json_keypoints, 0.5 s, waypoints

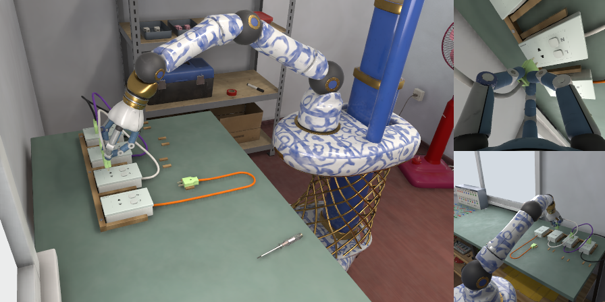R 771 67 112, 47 0 -88, -44 87 -24, 8, tips 0 -17 146, 3 2 142, -12 10 146. Base. Camera 861 966 686, -36 -76 -54, -92 40 5
{"arm": {"points": [714.4, 67.0, 217.2, 777.4, 54.7, 114.9, 765.0, 78.9, 108.2], "thumb": [0.0, -16.6, 145.9], "index": [3.3, 1.8, 142.3], "middle": [-12.2, 9.9, 145.8]}, "base": [0.0, 0.0, 0.000]}

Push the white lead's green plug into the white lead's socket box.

{"arm": {"points": [708.1, 68.4, 207.8, 771.2, 59.4, 105.7, 763.1, 77.0, 101.0], "thumb": [0.0, -8.6, 142.4], "index": [0.4, 0.5, 140.5], "middle": [-2.7, 1.4, 140.2]}, "base": [0.1, 0.0, 0.000]}
